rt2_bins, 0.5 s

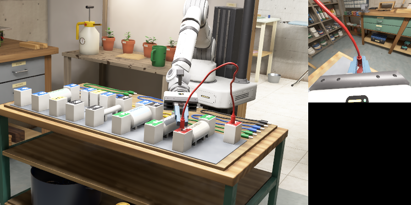R 778 443 972, 65 63 -44, 70 -71 1, 13. Base. Camera 1876 1263 1424, -73 -63 -28, -66 75 6

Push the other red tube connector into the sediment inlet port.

0 128 128 106 119 138 127 255 128 128 128
